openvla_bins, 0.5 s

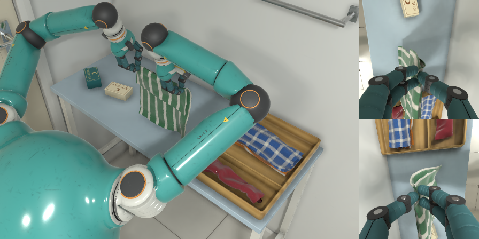R -1 -102 1132, 26 47 84, -61 76 -23, 0, tips 0 -10 146, 12 5 147, -12 6 147. L -146 -187 1222, 27 45 85, 60 -77 22, 0, tips 0 6 146, 12 -9 147, -12 -8 147. Base. Camera 966, 1 -73 -68

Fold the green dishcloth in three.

135 148 158 130 128 125 1 128 128 128 128 128 128 128 128 128 136 147 159 128 128 128 0 128 128 128 128 128 128 128 128 128 128 128 128
